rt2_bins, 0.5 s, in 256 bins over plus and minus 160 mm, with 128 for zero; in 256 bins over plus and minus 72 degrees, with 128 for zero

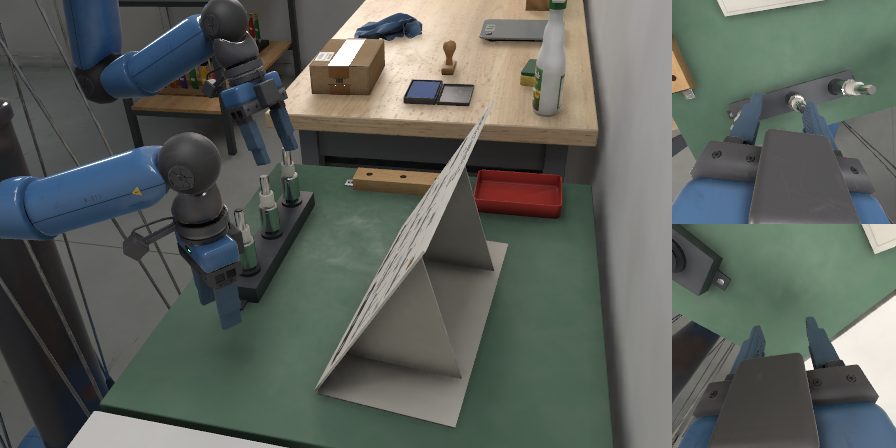R 380 -169 91, 0 0 -100, 75 -66 0, 56. L 375 134 181, 33 -18 -93, -46 -89 1, 55. Base. Camera 744 -810 669, -23 81 -54, 97 24 -7

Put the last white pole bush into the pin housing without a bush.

0 128 128 128 128 128 128 103 140 223 134 124 122 128 105 128 128 128
